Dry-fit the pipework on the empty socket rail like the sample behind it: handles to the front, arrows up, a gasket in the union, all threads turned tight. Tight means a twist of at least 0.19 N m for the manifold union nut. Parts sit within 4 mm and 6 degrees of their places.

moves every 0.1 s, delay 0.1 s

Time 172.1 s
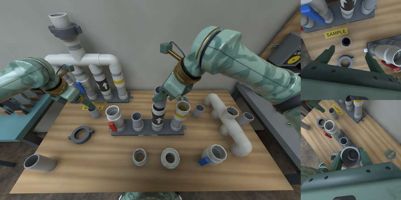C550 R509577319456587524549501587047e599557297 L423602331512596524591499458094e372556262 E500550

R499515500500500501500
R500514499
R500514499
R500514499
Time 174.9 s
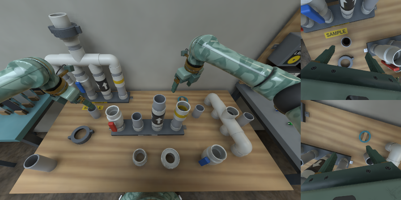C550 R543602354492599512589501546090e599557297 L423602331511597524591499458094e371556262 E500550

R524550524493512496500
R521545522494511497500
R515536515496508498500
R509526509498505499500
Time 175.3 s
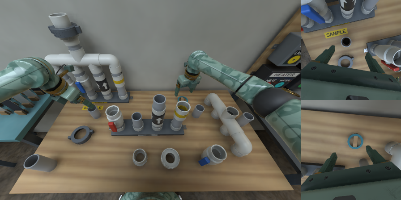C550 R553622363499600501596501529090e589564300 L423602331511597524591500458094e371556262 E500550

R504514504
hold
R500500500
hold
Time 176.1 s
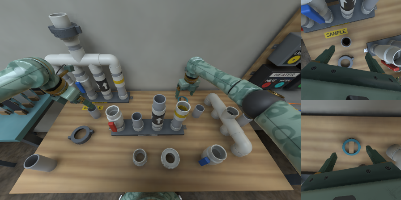C550 R556631366499600500597501525090e585566301 L423602331512596524591499458094e371556262 E500550

R501519498
R500516499
R500513499
hold
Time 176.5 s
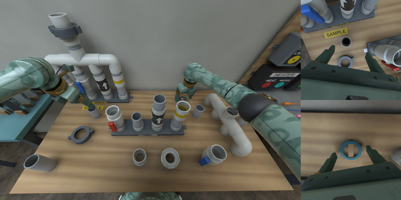C550 R556638365499600499597501525090e583570300 L423602331511597524591499458094e371556262 E500550

R500501500500500500472
hold
hold
hold
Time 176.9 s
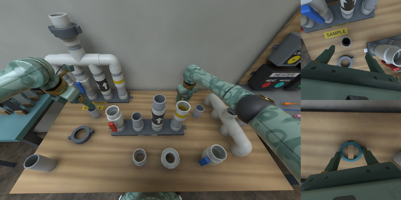C550 R556640365499600499597501525066e582570300 L423602331511596524591499458094e371556262 E500550

hold
R501499499501500500495
hold
R500500499
R500498499
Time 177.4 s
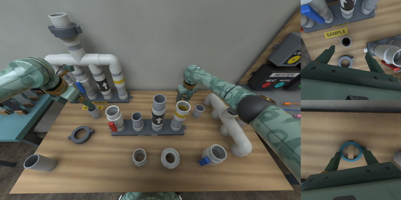C550 R556640365499600500597501525066e583571299 L423602331511596524591499458094e371556262 E500550

R499485498
R499470495
R495456486
R492449476499500500500
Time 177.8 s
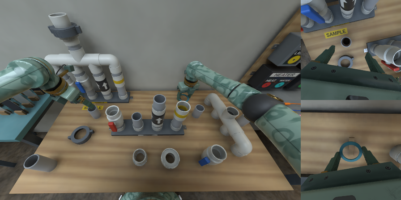C550 R556632364500600501597500525066e586569299 L423602331512596524591499458094e371556262 E500550

R490445470
R489443468
R489444469
R490449472498500500500
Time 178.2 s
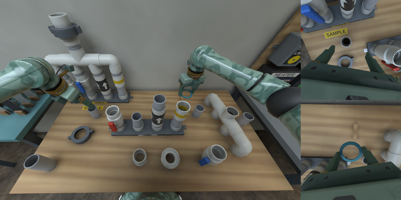C550 R552609352500600501597500525066e598560297 L423602331512596524591499458094e371556262 E500550

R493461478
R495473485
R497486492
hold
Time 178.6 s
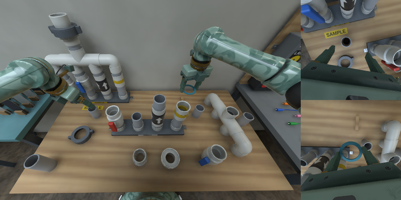C550 R549594345500600500597500525066e602550297 L423602331512597524591499458094e371556262 E500550

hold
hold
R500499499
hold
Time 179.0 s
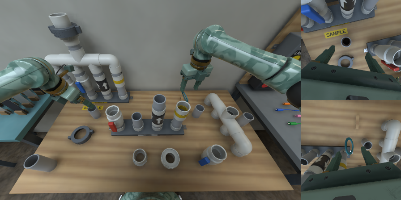C550 R549594344500600500597500525061e602549297 L423602331511597524591499458094e371556262 E500550

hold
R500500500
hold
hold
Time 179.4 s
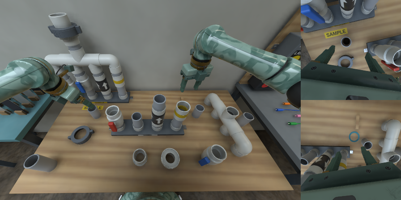C550 R549594344500600500597500525061e602549297 L423602331511596524591499458094e371556262 E500550

R501502499
R502514500500497500500
R505530501500493500500
R507546501500489500500
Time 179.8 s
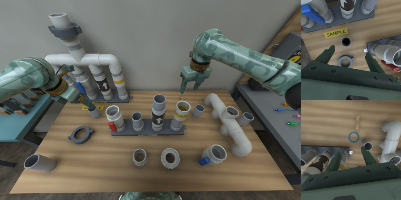C550 R549598344500600500596500528061e602550297 L423602331512596524591499458094e372556262 E500550

R509557501501486500500
R508560501501486500500
R507556501501489499529
R505543501501493499500
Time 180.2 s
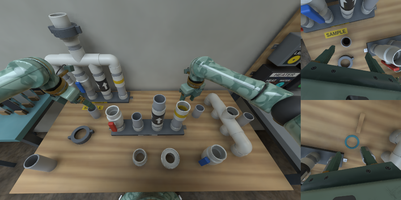C550 R552621345500600499589500545061e602564293 L423601331511596524591499458094e371556262 E500550

R503529500501495500500
R502514500
R500504500
hold
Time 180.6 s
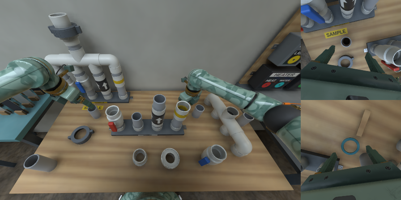C550 R554632345500600500586500551090e600572291 L423601331511596524591499458094e371556262 E500550

hold
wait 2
R500507499
R499514499
R499519499
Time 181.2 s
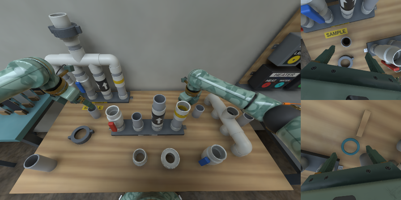C550 R554633345500600500586500551090e600572291 L423602331512596524591499458094e371556262 E500550

R499518500
R500515500
R500512500
R500506499
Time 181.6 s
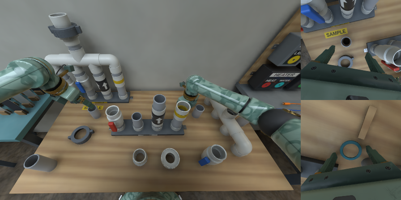C550 R553641345500600500586500551090e598576290 L423602331511597524591499458094e371556262 E500550

R500504499500500500473
hold
hold
hold
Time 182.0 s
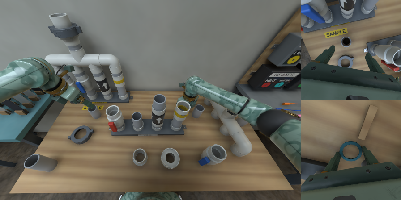C550 R553642345501600500586499550067e598576290 L423602331512596524591499458094e372556263 E500550

hold
R500503499500500500494
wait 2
R500502499
R500496499
R500489499
R500484500
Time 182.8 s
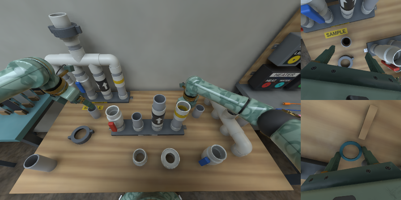C550 R553640345501600500586499550067e598576290 L423602331511597524591499458094e371556262 E500550

R500484499
R500491499
hold
R500499500
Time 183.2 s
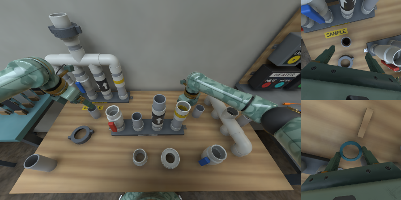C550 R553636345501600500586499550067e600573290 L423601331511596524591499458094e371556262 E500550

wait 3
R500498500 L500498499
R500493500e498496498 L500493499e501495499
R500486500e497488497 L500486499e501489498
R500480499e496480496 L500480499501500500500e502482497
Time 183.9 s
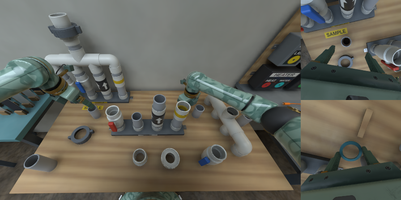C550 R553635345501600500586499550067e599573290 L423601331511597524591499458094e372556262 E500550

R500477498e496476496 L500477499e503479498
R500472499e497474496 L501472500e503477498
R500473500e497475496 L501473499e503478499
R500478500e496477496 L500478499e503480498
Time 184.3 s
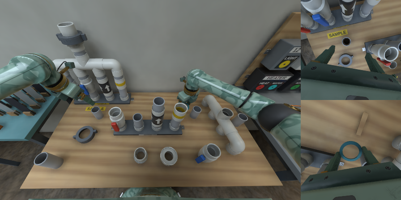C550 R553634349501600500586499550067e598572293 L423600335512596524591500458094e373556265 E500550

R499481499e496479496 L500481499e503481498
R500481499e496480496 L500481500e503481498
R500479500e496479496 L500479500e503480498
R500479500e496479496 L500480499e503480498
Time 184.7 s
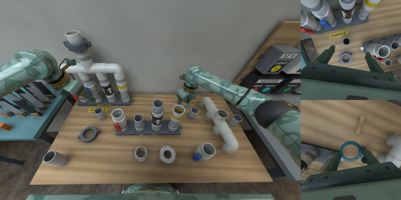C550 R553633353501600500586499550067e596572295 L423599338512596524591500458094e374556268 E500550

R500479500e496479496 L500479499e502480498
R500481499e496480496 L500481500e503480498
R500480500e496479496 L500480500e503480498
R500480499e496480496 L500480499e503480499
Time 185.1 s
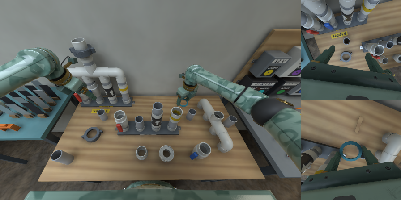C550 R553633356501600500586499550067e594571297 L423599342512596524591500458094e375556271 E500550

R500480499e496480496 L500480499e502480499
R500480500e496480496 L500480500e503480499
R500481500e495480497 L500481500e503480499
R500479500e495480497 L500479500e503479499
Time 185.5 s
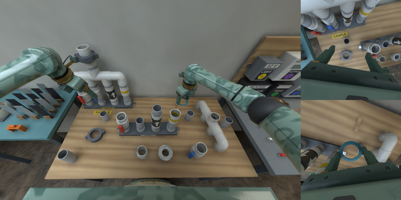C550 R553634359500600500586500550067e592572299 L423600345512596524591500458094e376556273 E500550

R500480499e495481496 L501480499e503479499
R500485499e494482496 L501485499e503481499
R500492499e495489497 L500492500499500500500e502488499
R500497500
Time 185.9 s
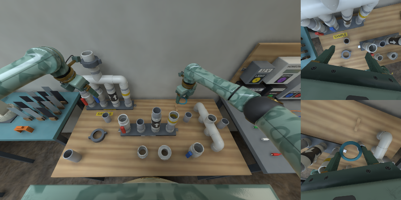C550 R553636361501600500586500550067e590573300 L423601347512596524591500458094e377557275 E500550

hold
hold
hold
hold
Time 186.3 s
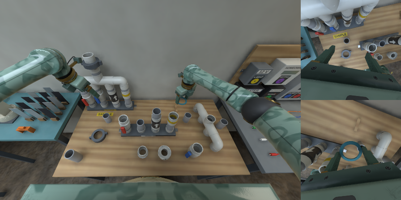C550 R553637362501600500586499550067e589573300 L423603348512597523591499458094e377557275 E500550

R495493488500501501500
R489489475500503501500
R484489461499504500500
R480493452499505500500
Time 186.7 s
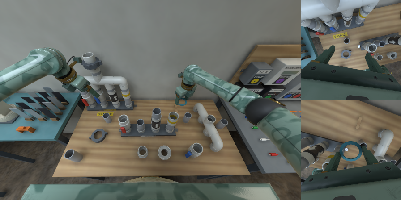C550 R551634357500600501587500549067e593573298 L423603348512597523591499458094e377557275 E500550

R478497446499506500500
R476499442498507500500
R475500441498507500500
R476501442499506500500
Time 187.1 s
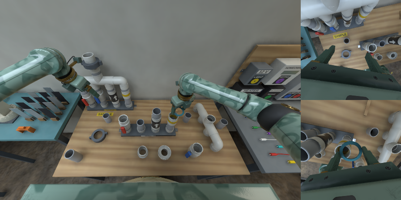C550 R542632336500600501591499541067e600574294 L423602348512597523591499458094e377557275 E500550

R477503444499506500500
R479507448499506501500e497512495
R482520458499505501500e493520492
R486534468499503500500e491525488
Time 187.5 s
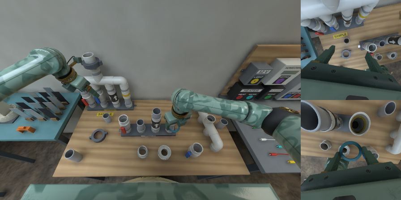C550 R532634313500600501594500533067e601577292 L423602348512597523591499458094e377557276 E500550

R489546475500503500500
R490553477500503500500
R491554478500502501500
R492549481501502501500
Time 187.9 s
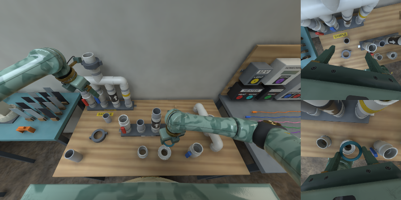C550 R527652301500600499596500528066e596589285 L423602348512597523591499458094e377557276 E500550

R494538486
R496526492
R498513497500500500500
R500505498
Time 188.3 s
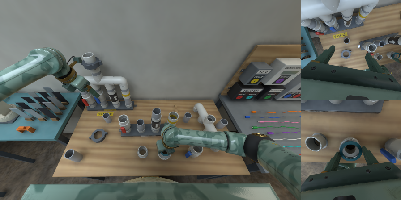C550 R524668296500600500596500527066e592597279 L423602348512597523591499458094e377557276 E500550

hold
hold
R500504499
R499508498
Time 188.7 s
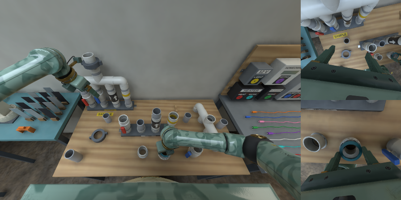C550 R524670295500600500596500527066e592598278 L423602348512597523591499458094e377557276 E500550

R499509498
R500507499
R500504499
hold
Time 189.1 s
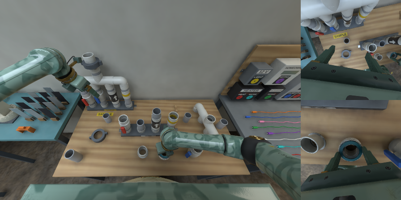C550 R524673294500600500596500527066e591599277 L423602348512597523591499458094e377557276 E500550

hold
R500500500500500500500
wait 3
R500500500500500500520
hold
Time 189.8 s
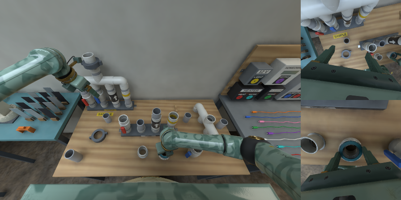C550 R524673295500600500596500527066e591599278 L423602348512597523591499458094e377557276 E500550

R500500499500500501500
R500500499
hold
hold
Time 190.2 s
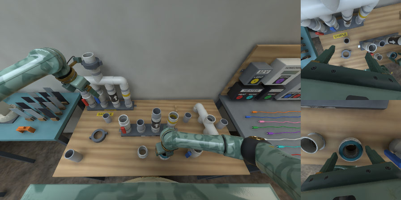C550 R524673294500600500596500527086e591599277 L423602348512597523591499458094e377557276 E500550

R500498500
R499488500
R497475500500500500493
R486469500
R473471502
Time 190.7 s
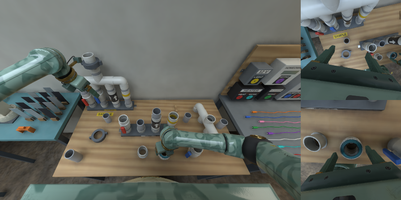C550 R523668294500600500596500527079e592598279 L423602348512597523591499458094e377557276 E500550

R458486503
R448502505
R446511504
R450512504
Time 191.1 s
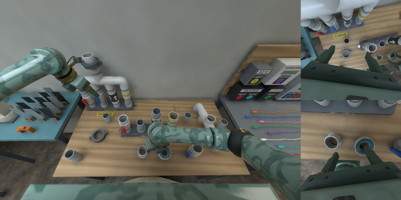C550 R507662296500600500596500527079e578598284 L423602348512597523591499458094e377557276 E500550

R463515503
R478517502
R491513501
hold
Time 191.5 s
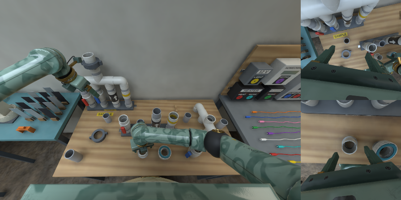C550 R492669298500600500596500527079e561601284 L423602348512597523591499458094e377557276 E500550

hold
hold
R500508499
R500516499
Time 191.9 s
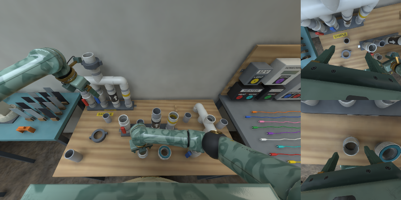C550 R491670298500600500596500527079e560601284 L423602348512597523591499458094e377557276 E500550

R500521499
R501521499
R501519500
R500516500
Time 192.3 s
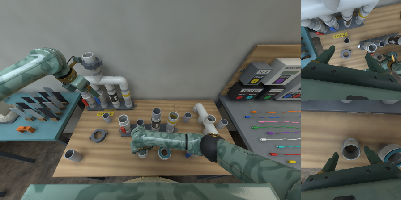C550 R491678297500600500596500527079e558603281 L423602348512597523591499458094e377557276 E500550

R500509499
R500503499500500500463
hold
hold
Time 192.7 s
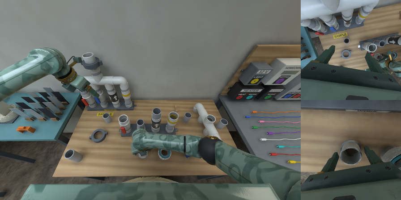C550 R491682297500600500596500527074e557604280 L423602348512597523591499458094e377557276 E500550

hold
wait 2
R501497500
R501487500
R501475500
